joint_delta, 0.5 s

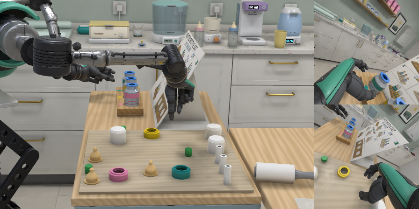R joints 90 98 -92 87 123 -62 -58, 406 -526 114, 1 2 -100, 79 61 2, 46, tips 15 16 125, 24 77 126, 7 77 125, -10 41 66, -21 39 59. L joints 108 4 -137 113 -155 92 38, 503 -5 89, 80 -48 -36, -51 -86 -1, 66, tips 15 -6 124, 24 -87 126, 6 -87 125, -10 -40 66, -22 -39 60. Torso joints 313. Base. Camera -542 -1703 642, 57 76 -32, 80 -59 2

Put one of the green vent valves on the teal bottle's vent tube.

R455433460250618439268500t500501500i500499500m500500500r500500500l500499499 L500500500500500500500501t500500500i500500500m500500500r500500500l500500500 B500500500
